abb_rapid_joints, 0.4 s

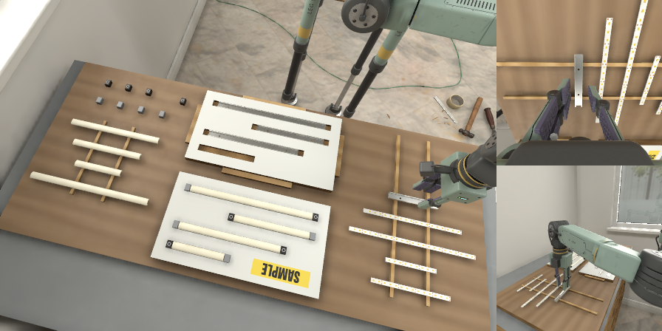R joints -86 100 80 106 78 97 64, 632 251 82, 0 0 -100, 100 8 0, 30. Torso joints 590. Base. Camera 947 -102 737, -36 -9 -93, -30 95 3
MoveAbsJ [-85.6,99.7,79.6,105.6,77.9,97.0,63.8], vmax, fine, tool0;
g_MoveTo 30.3;
Set_torso [590.0];
Set_base [0.0,0.0,0.0];

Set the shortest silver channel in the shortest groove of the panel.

MoveAbsJ [-85.9,98.1,81.7,107.0,80.0,95.3,63.3], vmax, fine, tool0;
Set_base [-0.1,-0.1,0.0];
